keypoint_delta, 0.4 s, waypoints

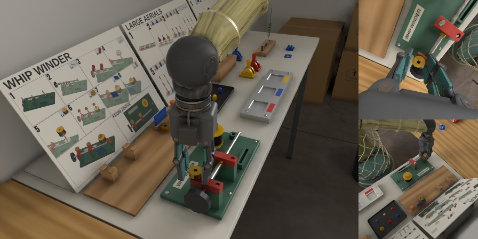R 10 433 479, 0 100 -1, 97 0 -26, 36. Camera 537, -3 55 84, 100 5 0

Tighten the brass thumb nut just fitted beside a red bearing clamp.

R501500501507499454492500546
